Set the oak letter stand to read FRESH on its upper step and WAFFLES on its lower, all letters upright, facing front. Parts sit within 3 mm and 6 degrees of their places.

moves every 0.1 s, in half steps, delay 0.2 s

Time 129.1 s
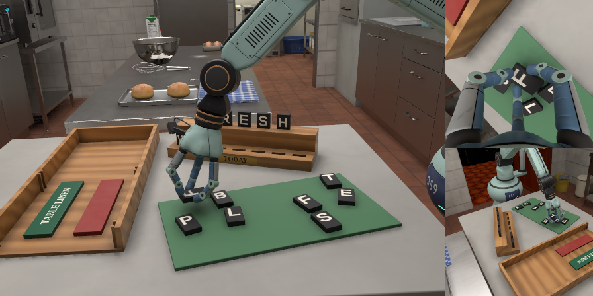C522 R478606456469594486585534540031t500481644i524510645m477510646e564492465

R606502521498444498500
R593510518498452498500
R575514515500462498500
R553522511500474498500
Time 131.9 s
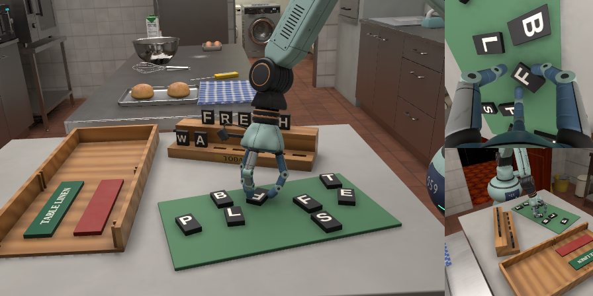C522 R513611462483594471547534582048t500469647i528516647m472516647e573481473

R505490493525434507500
R505490493529422508500
R505490495528418503500
R507492495526416501500
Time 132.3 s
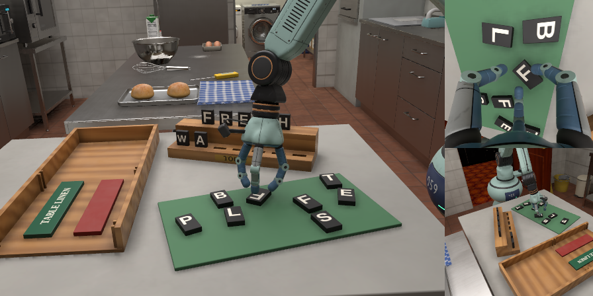C522 R514607462489597479510522597048t500469647i528516647m472516647e575478469

R506492497525416497500
R504492499523418495500
R504492499521416493500
R502492498520416488500
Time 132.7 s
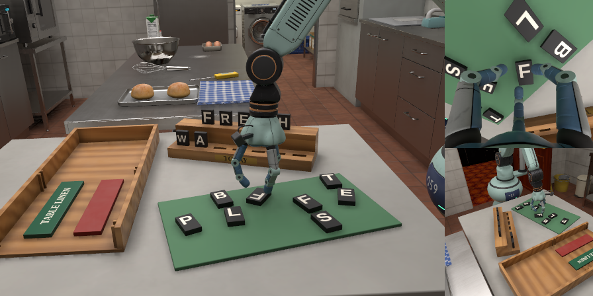C522 R515605461497600494449504586048t500469647i528516647m472516647e575478464

R500492498518414484500
R498494500516416482500
R498496500515416480500
R496498500513416475500
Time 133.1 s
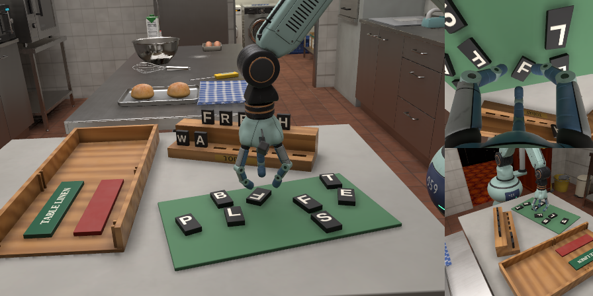C522 R516604461506599509408502538048t500469647i528516647m472516647e574480460

R492502499512418471500
R490504499510418469500
R490506499506420467500
R492508501504422464500
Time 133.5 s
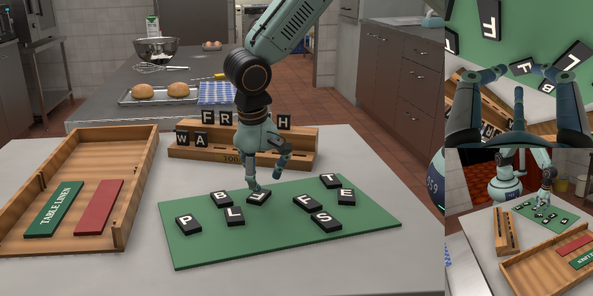C522 R515603462514596524405520477048t500469647i528516647m472516647e570486455

R492510501504430464500
R494510501504442468500
R494508501501458476500
R496508501500470482500
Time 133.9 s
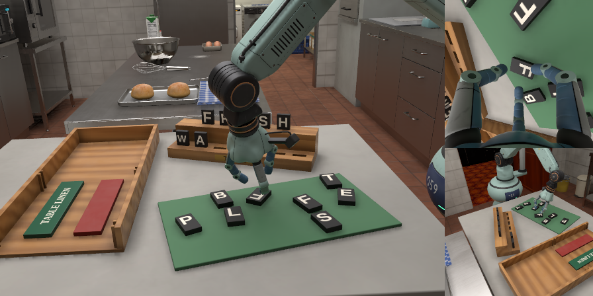C522 R514605462521590537438542433048t500469647i528516647m472516647e565493451

R498506500501484490500
R500506500
hold
R500502500
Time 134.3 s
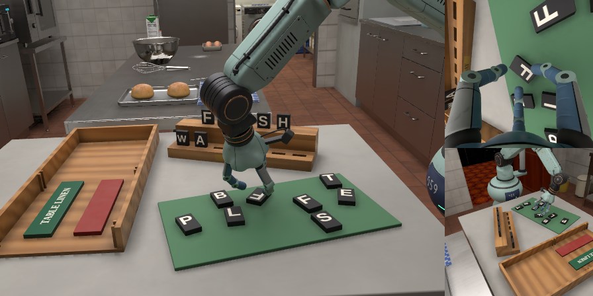C522 R513606462524587542458549424048t500469647i528516647m472516647e563496450

hold
hold
R500510500
R502522502
R500530502
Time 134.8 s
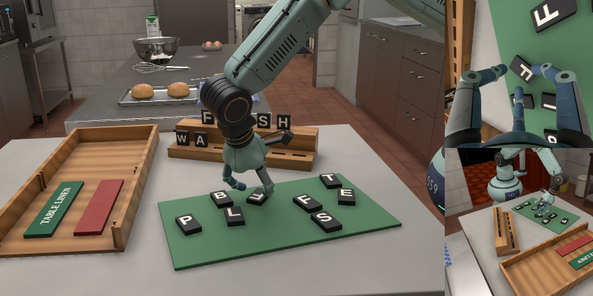C522 R513607462524587542457549424048t500469647i528516647m472516647e563497449

R500530502
R500520500
R500512500
R500506500
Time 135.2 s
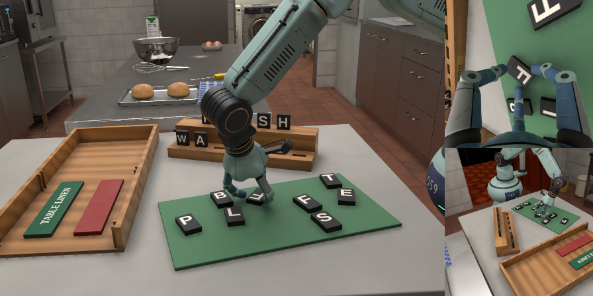C522 R513613463524587542457549424048t500469647i528516647m472516647e561500449

hold
hold
R502502500t500504500i496499501m504499501
R502498500
Ri496499500m504499500
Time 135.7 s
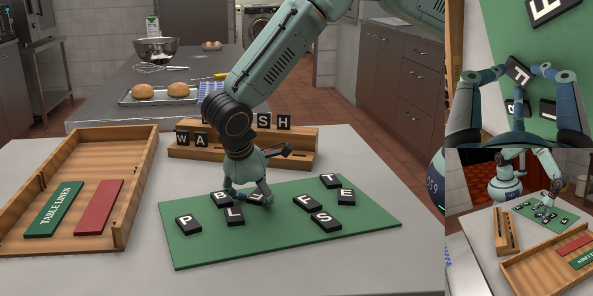C522 R513613463524587542457549424046t500470647i527515646m473514646e561500449

Rt500502499
hold
Ri497499500
R500496500m503499499
R500492500
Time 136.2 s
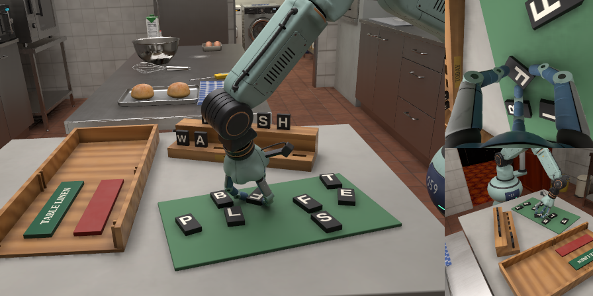C522 R513613463524587542457549424040t500474646i525514647m475514647e561500449

R501482504498500502500t500500501i497499499
R505472509496500503500i496499499
R508464515489500507500m504500499
R512464520483500510500i496499498
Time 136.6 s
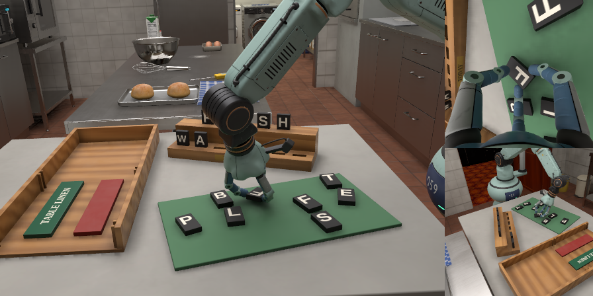C522 R513609464523588541456547423039t500474647i524513647m475513647e563497450

R513468522470502516500
R511472522459502521500m505499499
R510468519457500523500i496499499
R508468513465500520500
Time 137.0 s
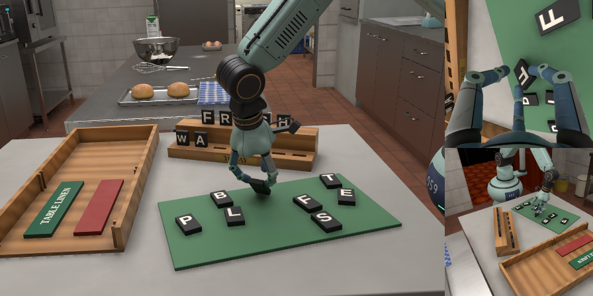C522 R516603467512597521452524416039t500474647i524513646m476514647e572483459

R503478506480500512500i495500499
Rm505499499
R498500500498500500500
R500500500
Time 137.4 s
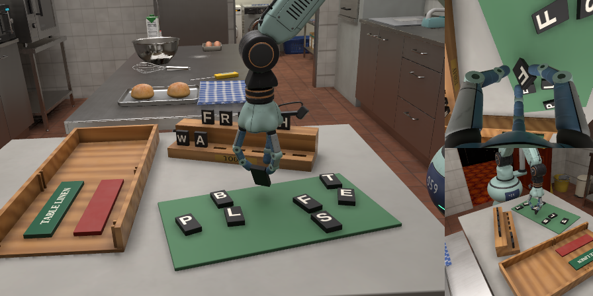C522 R516598469502600505451505413039t500474647i524513647m476514647e578476465

Ri494499499
Rm506499499
Rm506499498
R497498510500510500500t500503499i495498498m506497498
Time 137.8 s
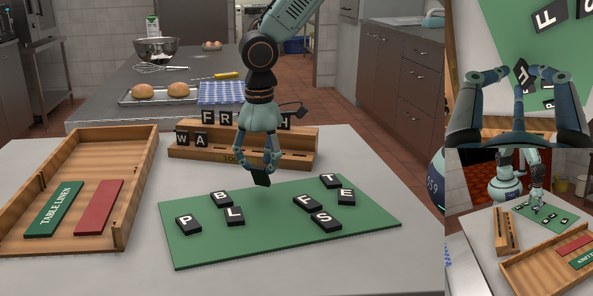C522 R516598469502600504451505413039t500474647i524513647m476514647e578476465

R492496529502526500500t500506498i493497497m507496497
R488492547504544500500
R487490557506562503500t500503499
R484488561508574503500
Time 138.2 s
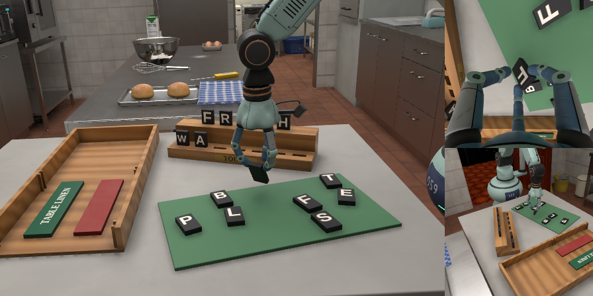C522 R515597474503600505436506424034t500479645i524512646m476511647e577476468

R485490557510578503500
R483490554509582505500
R483490552509584507500
R484492550509582505500
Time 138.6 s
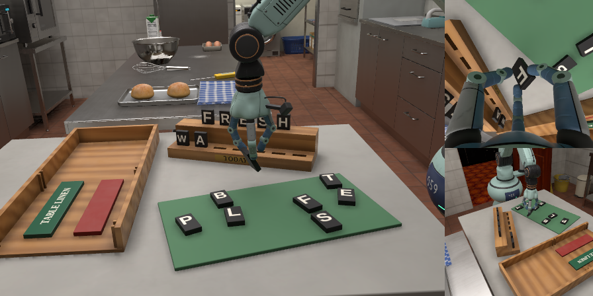C522 R511595487504600509404506472033t500479645i524511646m476511646e576478472

R482492548509584507500
R480492546511582509500
R478492546511582509500
R476494547511582509500
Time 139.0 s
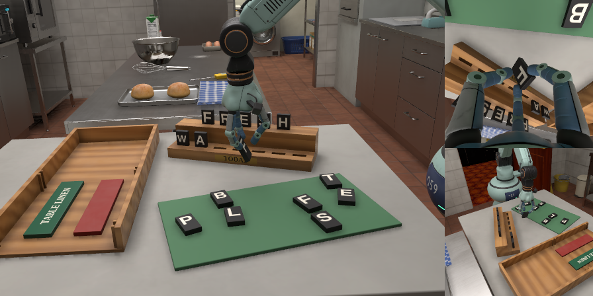C522 R508593498506599512406501534033t500479645i524511646m476511646e574481476

R476492549511584509500
R475494551511582511500
R473492555513582512500
R470494559513582512500
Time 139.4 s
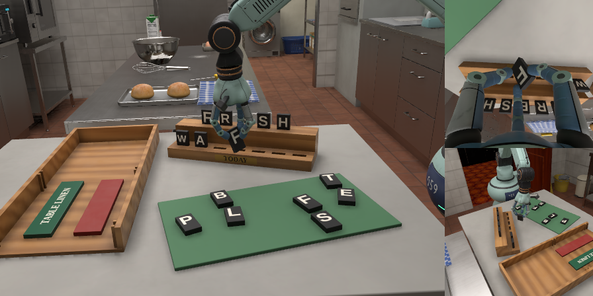C522 R502591508507598516443491582033t500479645i524511646m476511646e570485480

R468494563512582514500
R470496565512576514500
R474500561513564512500
R479506554511552511500
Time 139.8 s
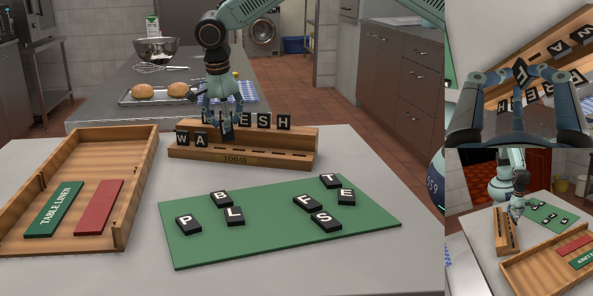C522 R497590520509598519494482598033t500479645i524511646m476511646e567491485

R483514538507538509500
R489516523505524505500
R495514509504510502500
R498508502
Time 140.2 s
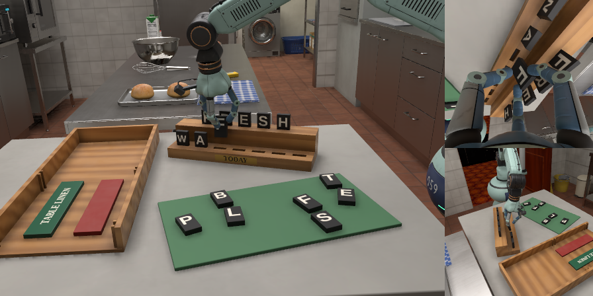C522 R493592531510597522531476592033t500479645i524511646m476511646e563501490

hold
R500500500500500500500
R500500500
hold
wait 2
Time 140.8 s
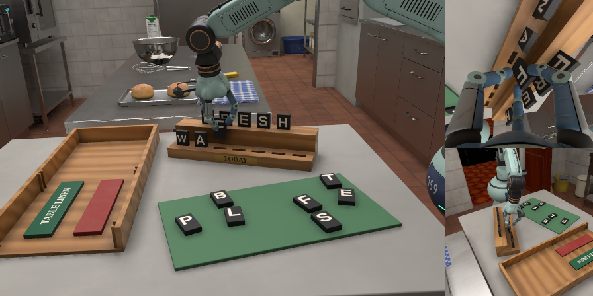C522 R492594531510597522533476591033t500479645i524511646m476511646e562501490

R499512490505498507500
R500524482506498513500
R504522486500498514500
R504516500492498513500
R503510506
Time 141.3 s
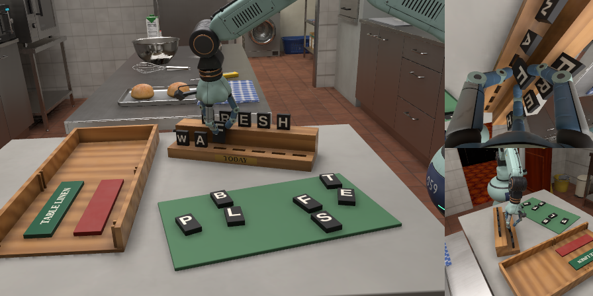C522 R492597529504597525533475591033t500479645i524511646m476511646e564498489

R501508504496500501500
R502506502
R504504502500500500500
R506504501504500499500
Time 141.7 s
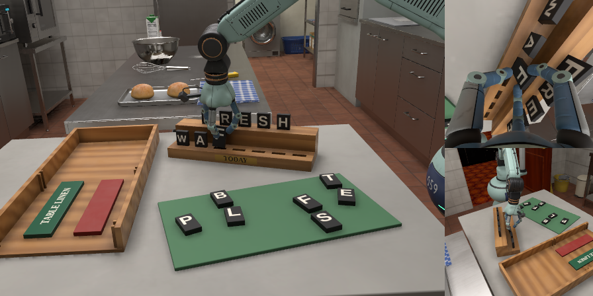C522 R492599529500598521533481592033t500479645i524511646m476511646e565497490

R504504499509500493500
R497508490516500488500
R490512485518502482500
R488512486514502484500
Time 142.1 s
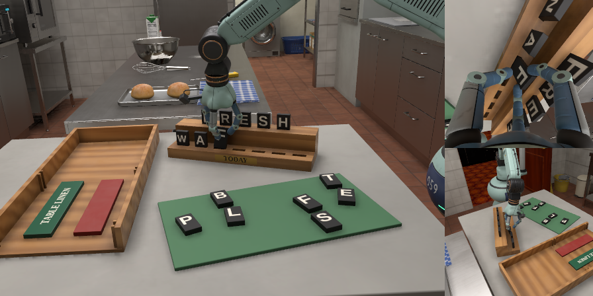C522 R493600530503597525533475591033t500479645i524511646m476511646e563499488

R489512489505500491500
R493508493500500496500
R497508496498500498500
R498506500
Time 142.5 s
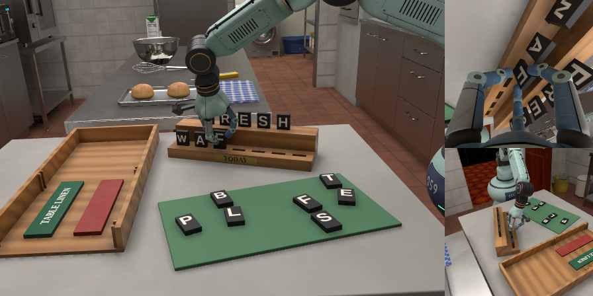C522 R491602527512594532530466589033t500479645i524511646m476511646e559506486

hold
R500502500
hold
hold
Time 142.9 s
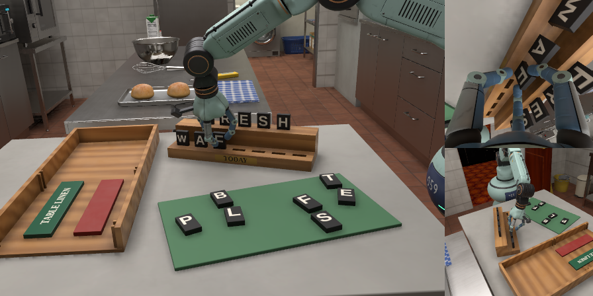C522 R491603527512594532530466589033t500479645i523512646m476511646e559507486

R500498500
R500496500t500497500i496500499m505500498
R502494500t500493501i501502500m500503500
R502492500t500490501i503504500m497505500
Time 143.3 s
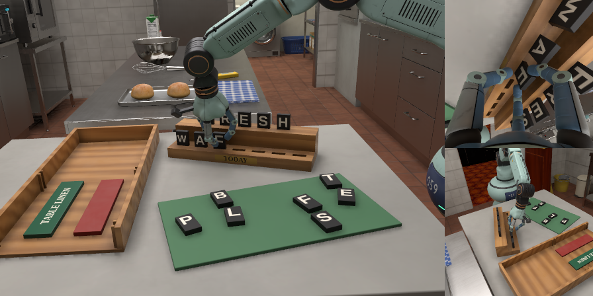C522 R491603527512594532530466589033t500479645i524512646m476511646e559506486

Rt500492501i503504500
Ri503503500m497503500
Ri501501500m499501500
hold
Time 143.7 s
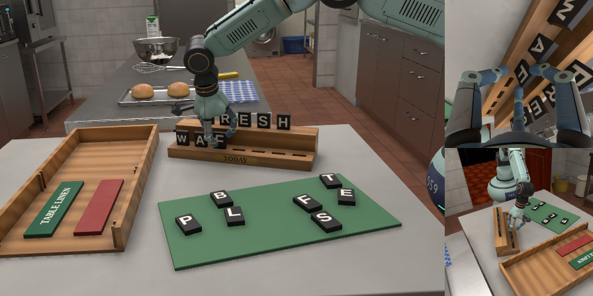C522 R491602527512594532530466589046t500469646i527515646m473515646e559506486

hold
R500494498
R500488498
R500480500
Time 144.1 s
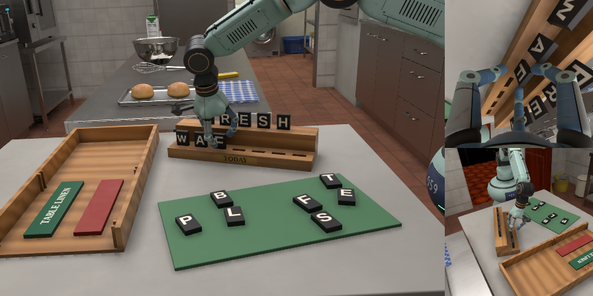C522 R491602527512594532530466589048t500469646i528516646m472516646e559505486

R502472498498500500500
R515466480492496497500
R530466455487490494500
R547480429479482493500
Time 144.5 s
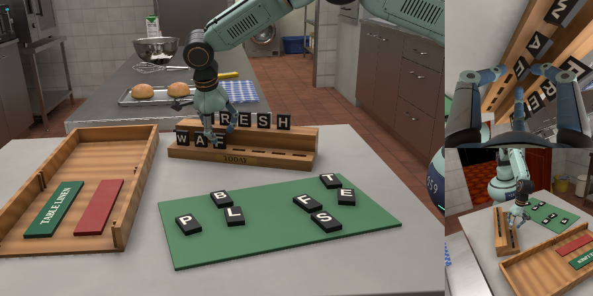C522 R492597526512594531530467590048t500469646i528516646m472516646e561501485

R561494413471476492500
R566506406465472490500
R567512404461470489500
R567514404457468493500
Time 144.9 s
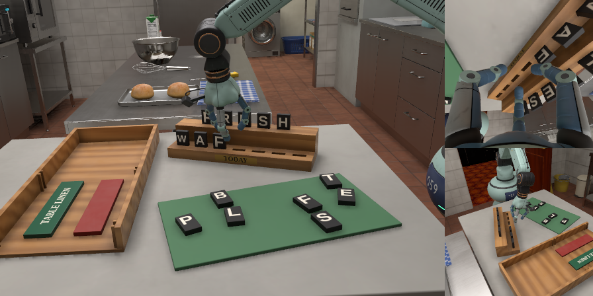C522 R503594510514598516514482597048t500468646i528516646m472516646e568488481

R568514406454468494500
R568514408454468496500
R568516406456468499500
R568518404455468502500
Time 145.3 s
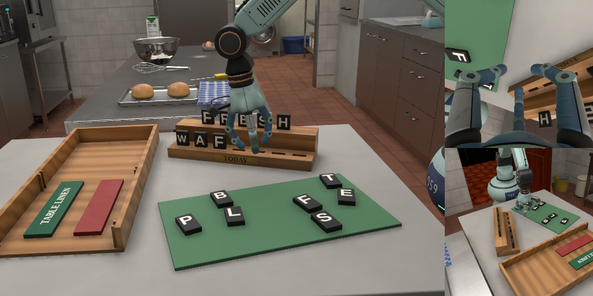C522 R517597488517598490490511599048t500468646i527516646m472516646e574481478

R568520406457470503500
R559522419465478504500
R547524433473484505500
R534528452481488504500
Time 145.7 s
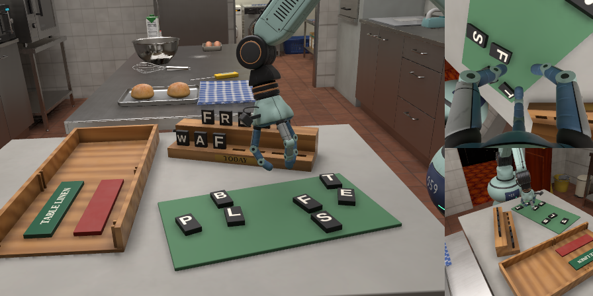C522 R530600470520593468470537588048t500468646i527516646m472516646e576479477

R520528470488492500500
R510520485
R502510496
R500504500498500502500
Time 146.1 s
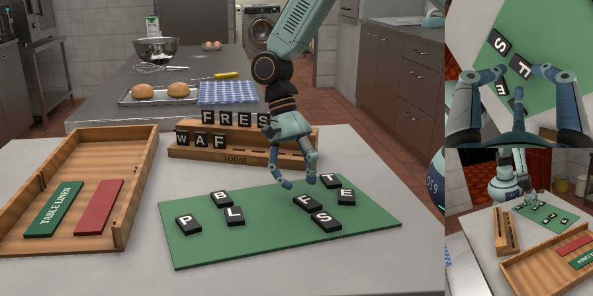C522 R538605459522588458461547579048t500468646i527516646m472516646e574480475

hold
R500500500500500500500
hold
hold
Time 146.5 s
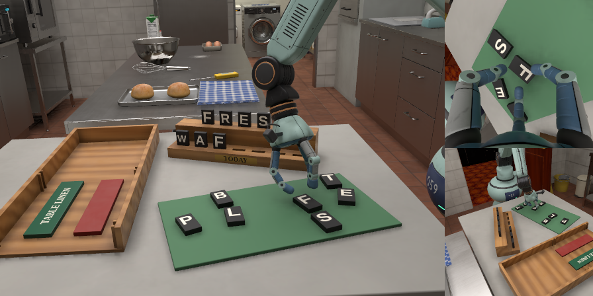C522 R538607458522587457461549578048t500468646i527516646m472516646e574481475

R502510498500502500500
R502520498
R502528498
R500528498
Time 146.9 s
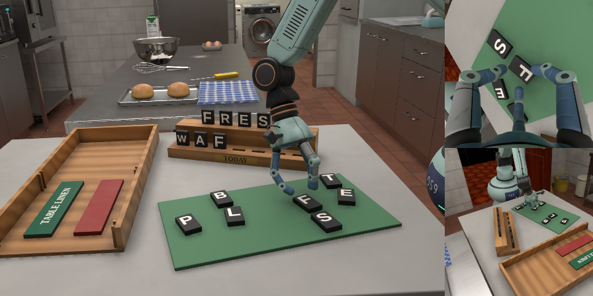C522 R539609458521587456461548578048t500468646i527516646m472516646e573482476

R500522500
R500514500
R500506500
hold
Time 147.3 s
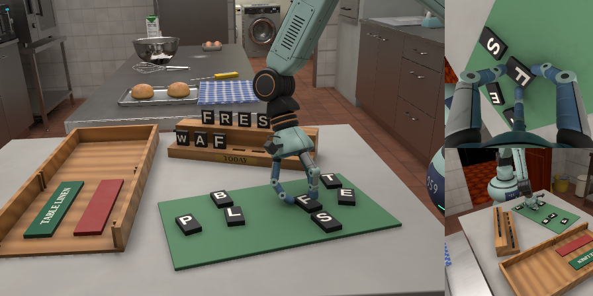C522 R539613458521587456461548578047t500468646i527515646m472515646e570485476

Ri500501501
hold
Rt500504500i497499501m504499501
Ri496499500
R500500500t500502500i499500500m501500500
Ri498500500m501500500
hold
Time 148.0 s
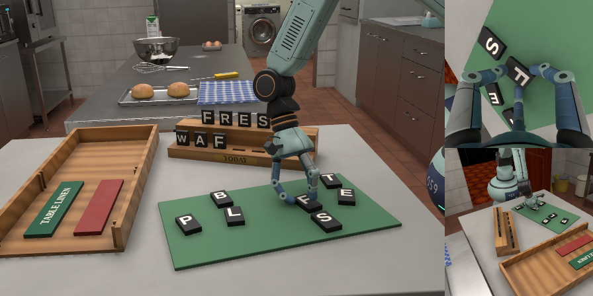C522 R539613458521588457461548579041t500472646i525514646m475513647e570485476

Rt500501500m502500500
hold
R502496500m502500499
R502492498
R502482496502500500500i498499499
R503470492504500502500
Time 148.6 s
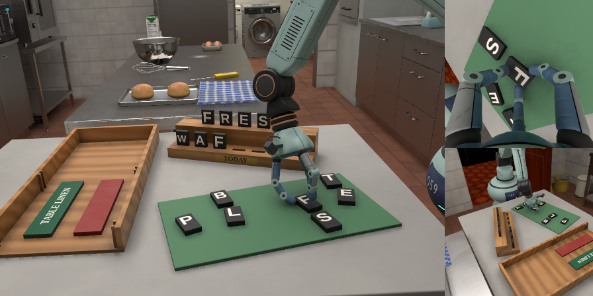C522 R539613458521587456461548579041t500472646i525514647m475514647e571484476

R506464485509502505500
R511464479519500508500
R513468477532500514500
R511472477544500520500
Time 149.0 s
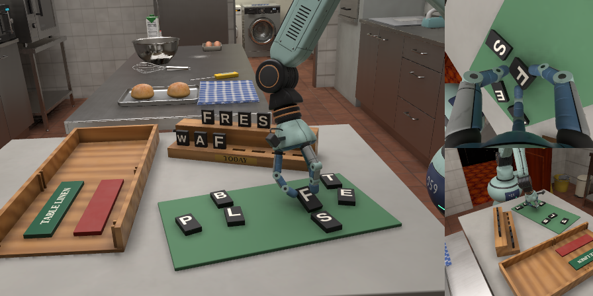C522 R539608456519589459461545580040t500472646i525513646m475514646e575479473

R508470481542500519500
R506466485536500519500
R503478492521500511500
R500492498508500503500
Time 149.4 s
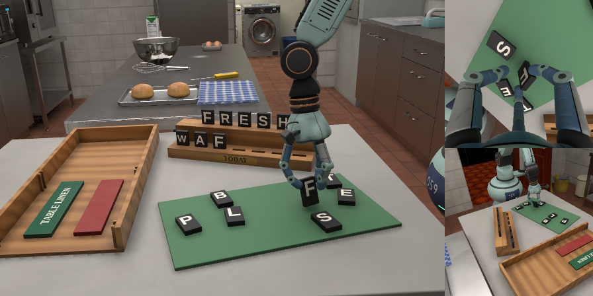C522 R542600452506599489457512589040t500473646i525513646m475514646e590466461

hold
hold
hold
R489494523500504500500t500501499i497499499m504499499
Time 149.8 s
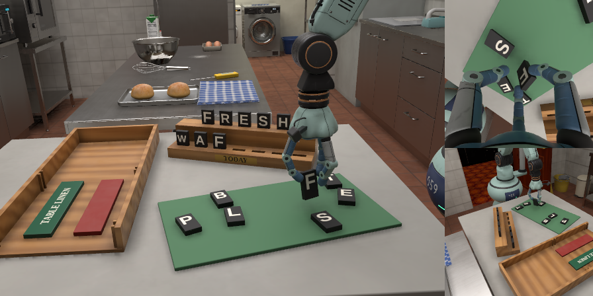C522 R542598452502600495457505590040t500473646i525513646m475514646e591466460

R478488548502510500500t500503499i494498499m506497499
R465486572502518500500t500503499i494498498m506497498
R457486589502524500500
R451486601502530500500
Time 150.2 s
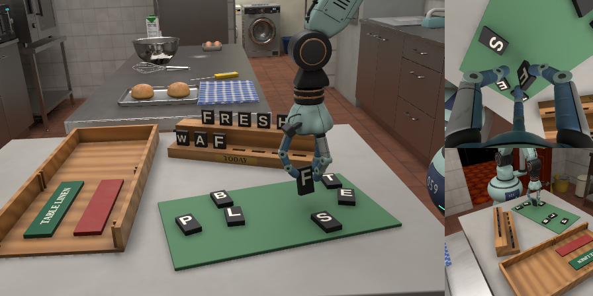C522 R538597458502600496461505592038t500474646i524513646m476513646e590466464

R448486606504536499500
R448486608504538499500i495499499
R446486606504538500500
R446486608504538500500
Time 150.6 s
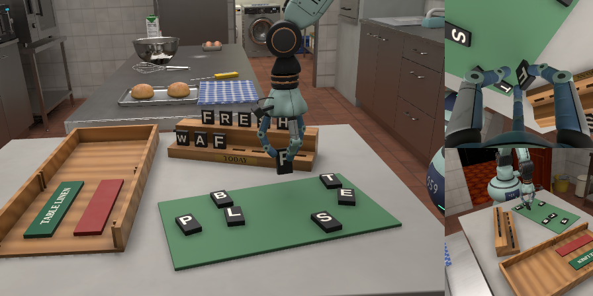C522 R528593480502600496484504599036t500476645i524512646m476512646e586469474

R448486606504538500500
R448488606504536500500
R448490606504534500500
R454494597504528500500
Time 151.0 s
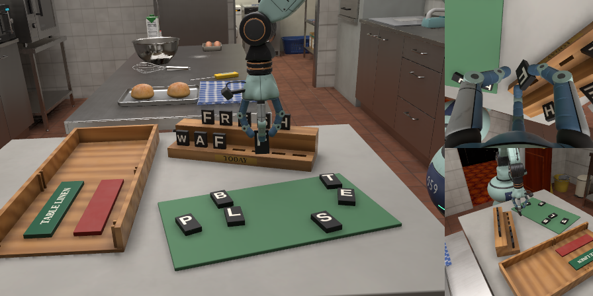C522 R516590504501600498513502599036t500476645i524512646m476512646e580476484

R464502578504520502500
R473510557504514502500
R481516536502508500500
R492516517502504500500
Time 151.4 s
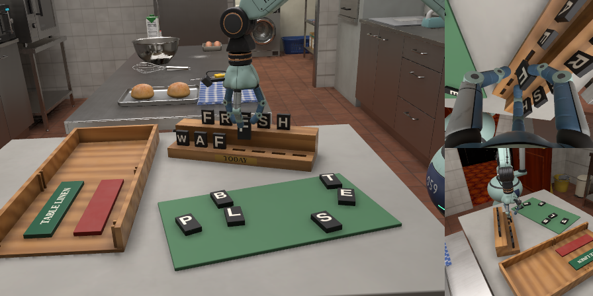C522 R507590523501600499532501595036t500476645i524512646m476512646e575485493

R498512504
hold
R500502498
R500500500
